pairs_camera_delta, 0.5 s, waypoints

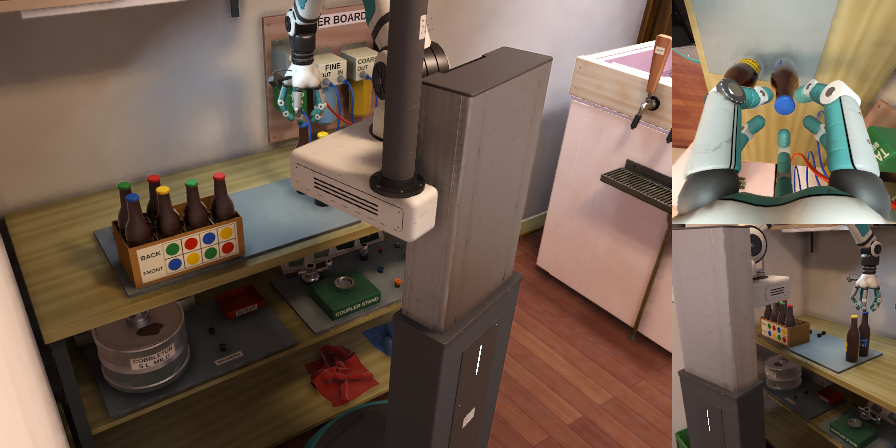R -89 -299 1710, -1 86 52, 23 -50 83, 52, tips 0 -34 146, 32 -11 146, 20 28 146, -20 28 147, -32 -10 146. Base. Camera 888, 1 -85 -52

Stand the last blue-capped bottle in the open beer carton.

position x=-2 y=+0 z=-1 rotation rx=+0.1 ry=+0.0 rz=+0.0 grip=+1 thumb thumb_x=+0 thumb_y=+1 thumb_z=+0 index index_x=+0 index_y=+0 index_z=+0 middle middle_x=+0 middle_y=+0 middle_z=+0 ring ring_x=+0 ring_y=+0 ring_z=+0 little little_x=+0 little_y=+0 little_z=+0 | base forward=+0 left=+0 turn_left=+0.0
